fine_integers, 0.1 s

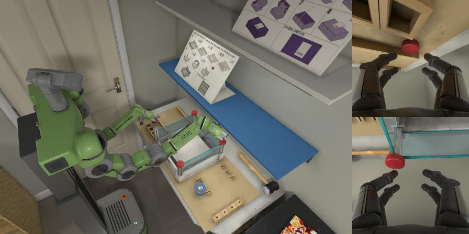R 815 -202 228, 67 0 -74, 0 100 0, 52, tips 18 -33 147, 18 34 147, -18 34 147, -18 -34 146. L 577 315 60, 62 25 -75, -38 93 0, 56, tips 18 36 147, 18 -36 146, -18 -36 146, -18 36 146. Base. Camera 117 -812 1240, 36 61 -70, 86 -51 0
81516,-20220,22844,-23,24093,27,5153,1812,-3349,14658,1842,3403,14671,-1842,3358,14666,-1842,-3361,14649,57744,31473,5952,-4664,23754,1730,5579,1809,3615,14657,1842,-3564,14646,-1842,-3564,14616,-1842,3585,14643,0,0,0

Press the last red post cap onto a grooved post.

81546,-20207,22815,-27,24088,19,5105,1807,-3369,14659,1842,3437,14643,-1842,3378,14664,-1842,-3346,14649,58263,31587,3667,-4617,23747,1709,5588,1808,3635,14659,1842,-3549,14620,-1842,-3590,14618,-1842,3566,14633,-8,-2,1
